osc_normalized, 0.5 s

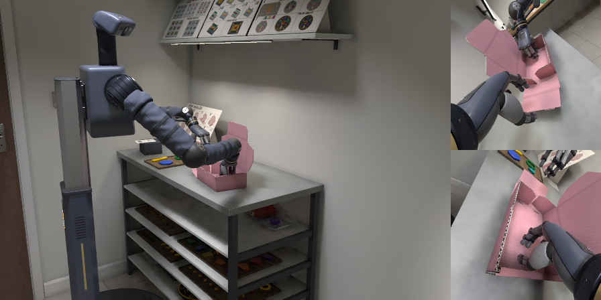R 520 -80 867, 0 0 -100, 22 97 0, 21, tips 15 28 124, 24 64 125, 7 64 125, -10 40 66, -21 39 59. L 510 210 957, 4 -12 -99, -32 94 -12, 59, tips 14 -10 124, 24 -84 125, 7 -84 125, -10 -40 66, -21 -40 59. Base. Camera -213 -1735 1457, 39 89 -23, 91 -41 0

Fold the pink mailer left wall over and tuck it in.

[0.002, -0.004, -0.001, 0.000, 0.000, 0.000, 0.63, 0.000, 0.008, 0.000, 0.000, 0.000, 0.000, 0.000, 0.000, 0.000, 0.000, 0.000, 0.000, 0.000, 0.000, 0.000, -0.006, 0.216, -0.026, -0.023, -0.016, 0.060, -0.35, 0.000, 0.000, 0.000, 0.000, 0.000, 0.000, 0.000, 0.000, 0.000, 0.000, 0.000, 0.000, 0.000, 0.000, 0.000, 0.000, 0.000, 0.000]
